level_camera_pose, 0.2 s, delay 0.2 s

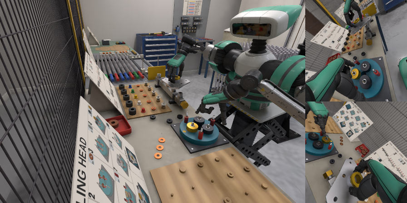R 134 324 847, 0 100 -1, -70 0 -71, 39, tips 15 19 124, 24 73 125, 6 74 125, -10 43 55, -22 42 51. L 242 373 555, 0 100 0, 75 0 -66, 72, tips 15 12 123, 15 -105 124, 6 -44 74, -10 -40 66, -21 -39 59. Base. Camera 480, 1 48 88, 100 -1 0
R533581462500600499430500429039t500500500i500500500m500500500r500500500l500500500 L561593389500600500575500434072t500500500i500500500m500500500r500500500l500500500 B500500500

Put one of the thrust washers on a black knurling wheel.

R533581462500600499430500429024t504534489i498482495m500484495 L553594385500600500577500436056t500488501i500511501m500501500
